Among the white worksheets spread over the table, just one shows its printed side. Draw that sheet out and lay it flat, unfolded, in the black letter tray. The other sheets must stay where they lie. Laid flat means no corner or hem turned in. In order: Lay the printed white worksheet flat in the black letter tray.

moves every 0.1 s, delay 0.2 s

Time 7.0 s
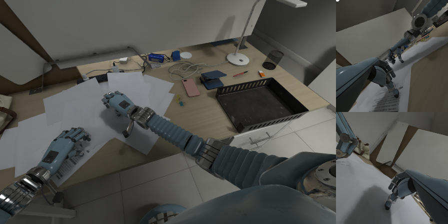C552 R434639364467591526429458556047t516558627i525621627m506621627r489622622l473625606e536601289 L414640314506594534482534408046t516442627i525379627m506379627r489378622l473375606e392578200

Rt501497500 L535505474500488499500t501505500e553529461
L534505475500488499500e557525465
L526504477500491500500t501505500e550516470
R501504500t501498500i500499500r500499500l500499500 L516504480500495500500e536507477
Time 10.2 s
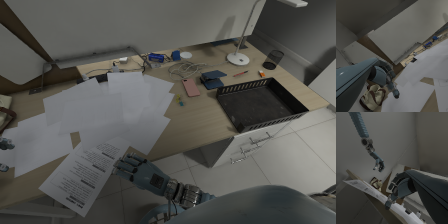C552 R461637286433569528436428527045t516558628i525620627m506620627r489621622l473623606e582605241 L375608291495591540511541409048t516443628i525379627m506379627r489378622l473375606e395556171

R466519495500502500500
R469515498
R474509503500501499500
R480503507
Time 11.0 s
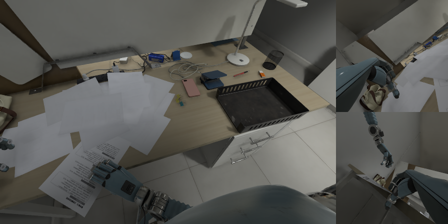C552 R438648286435570531437428529045t516558628i525620627m506620627r489621622l473623606e556613240 L375608291495591540511541409048t516443628i525379627m506379627r489378622l473375606e395556171

Re506499521
Re505498523
Re503498525
Re502497526
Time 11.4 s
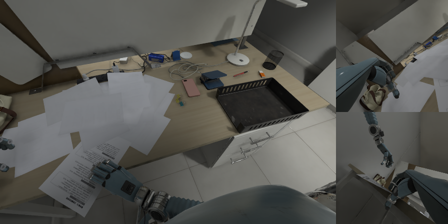C552 R438648286435570531437428529045t516558628i525620627m506620627r489621622l473623606e559613249 L375608291495591540511541409048t516443628i525379627m506379627r489378622l473375606e395556171

Re501496528
Re499495530
Rt500505499i500495500m500495500r500495500l500495500e497496525
R499501501
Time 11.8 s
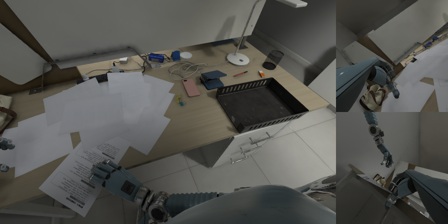C552 R438648286435570531437428529045t516558628i525620627m506620627r489621622l473623606e560611260 L375609291495591540511541409048t516443628i525379627m506379627r489378622l473375606e395556171

Rt500505499i500495500m500495500r500495500l500495500
R501500499t500505499i500495500m500495500r500495500l500495500
R502499499499500500500t500505500i500495500m500495500r500495500l500495500
R503499499t500505501i500495500m500495500r500495500l500495500
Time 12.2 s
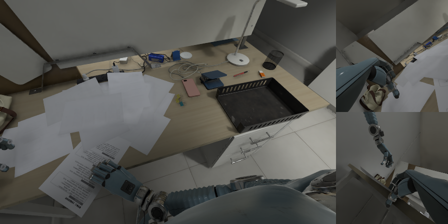C552 R438648286435569531437428529034t516564627i525615627m506616627r489615622l472618606e559610267 L375608291495591540511541409048t516443628i525379627m506379627r489378622l473375606e395556171

R503499499t500505500i500495500m500495500r500495500l500495500
R502499499t500505500i500495500m500495500r500495500l500495500
R502499499i500495500m500495500r500495500l500495500
R503498499i500495500m500495500r500495500l500495500
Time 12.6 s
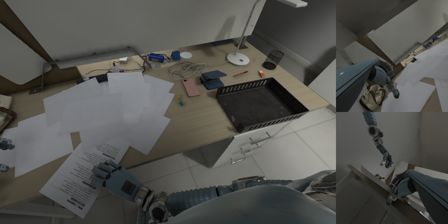C552 R439647285435569531437428530023t516571627i525610628m506611627r489608622l472611606e560610266 L375608291495591540511541409048t516443628i525379627m506379627r489378622l473375606e395556171

R503498499i500495500m500495500r500495500l500495500
R502498499i500495500m500495500r500495500l500495500
R502498499t500502500i500494500m500495500r500495500l500495500
R502498499t500506499i500494500m500495500r500495500l500495500
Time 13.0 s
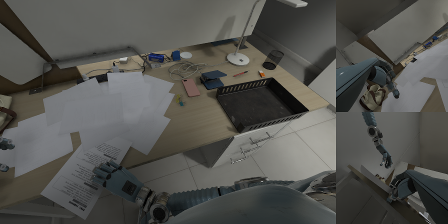C552 R440646285435570530437428530014t517575627i525604628m506606628r489602623l472605606e561610266 L375608291495591540511541409048t516443628i525379627m506379627r489378622l473375606e395556171

R503498499t500503500i500494500m500495500r500495500l500495500
R503498499t500498500i500494500m500495500r500495500l500495500
R502498499t500506498i500494500m500495500r500495500l500495500
Ri500494500m500494500r500495500l500496500
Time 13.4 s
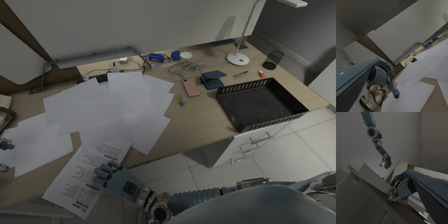C552 R441645284435570530437428530005t516578627i525597628m506601628r489596622l472598606e563610265 L375608291495591540511541409048t516443628i525379627m506379627r489378622l473375606e395556171

R501499500t500505498i499494499m500494499
Rt500499500i499499499m500494499r500500499
Rm500494499r500501500
Rt501502500i500499500m500499500r499500500
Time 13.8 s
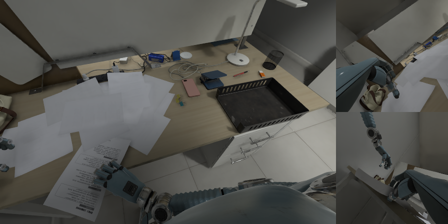C552 R441644284435570531437428529000t516579626i525592628m507596628r489592623l472593606e563610265 L375608291495591540511541409048t516443628i525379627m506379627r489378622l473375606e395556171

R501497500t501505498i500496499m500499499
R502491499t501508498i499494499m499498499r500499500
R504480498t501509497i498494498r501498500
R507468497m500497499e517497490
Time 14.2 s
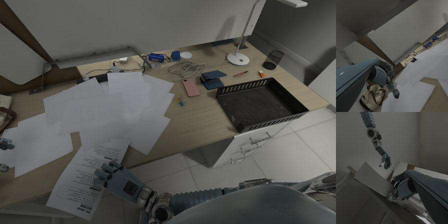C552 R442643284435570530437428530000t516579626i525591627m507595628r488592622l472593606e564610265 L375608291495591540511541409048t516443628i525379627m506379627r489378622l473375606e395556171

R508461497r500499500
R507458497
R505458500
R502456505r500499500e503501474
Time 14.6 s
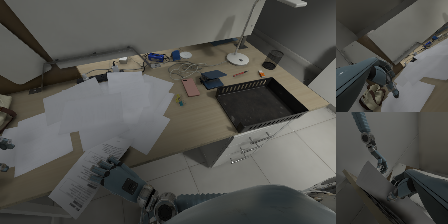C552 R444629283435570530436429530000t516580626i525591628m507595628r489591622l472593606e571609260 L375609291495591540511541409048t516443628i525379627m506379627r489378622l473375606e395556171

R499453509e500500502
R497451511501500501500
R496458510r500499500
R497471507
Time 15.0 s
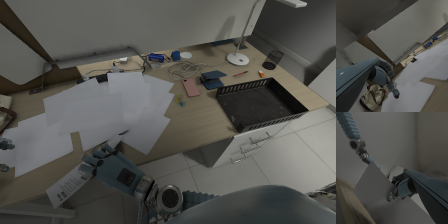C552 R445609286435570530437428530000t516580626i525591628m507595628r489590622l472593606e574609252 L375608291495591540511541409048t516443628i525379627m506379627r489378622l473375606e395556171

R499483503
R500493501
hold
hold
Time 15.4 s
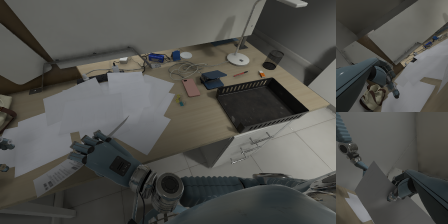C552 R444598288435569530437428529000t516580626i525591628m507595628r489589622l472593606e572607268 L375608291495591540511541409048t516443628i525379627m506379627r489378622l473375606e395556171

hold
hold
hold
hold
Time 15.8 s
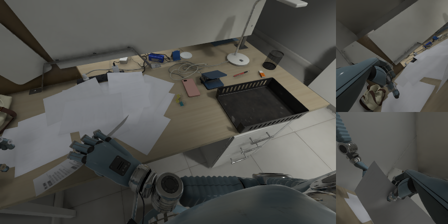C552 R444598288435569531437428529000t516580626i525591628m507595628r489589622l472593606e572606268 L375608291495591540511541409048t516443628i525379627m506379627r489378622l473375606e395556171

R508499504500501499500
R519498509500502499500
R532496516501503499500e530488494
R542496521501505499500e539483490
